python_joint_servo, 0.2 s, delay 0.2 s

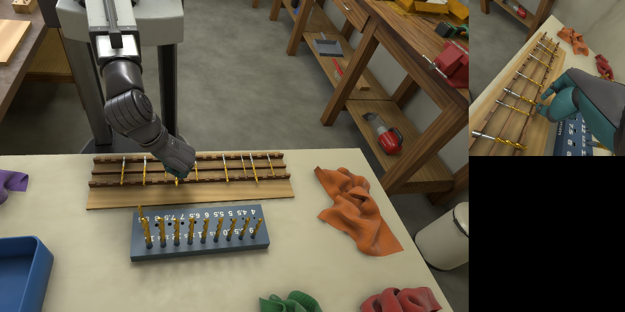R joints -9 76 41 31 -71 -80, 541 167 869, -6 -12 -99, 16 98 -13, 0, tips 21 35 123, 21 60 122, 6 29 74, -9 26 81, -17 28 71. Torso joints 705. Base. Camera 988 141 1468, -61 24 -75, 19 97 15
arm.servo_j([-0.155, 1.332, 0.041, 0.535, -1.236, -1.392])
arm.gripper.move(0.000)
arm.move_thumb(0.021, 0.035, 0.123)
arm.move_index(0.021, 0.060, 0.122)
arm.move_middle(0.006, 0.029, 0.074)
arm.move_ring(-0.009, 0.026, 0.081)
arm.move_little(-0.017, 0.028, 0.071)
torso.move(0.705)
base.move(0.000, 0.000, 0.000)

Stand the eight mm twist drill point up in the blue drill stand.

arm.servo_j([-0.102, 1.280, 0.084, 0.661, -1.473, -1.466])
arm.move_thumb(0.021, 0.035, 0.122)
arm.move_index(0.021, 0.059, 0.122)
arm.move_ring(-0.009, 0.026, 0.080)
arm.move_little(-0.016, 0.028, 0.071)
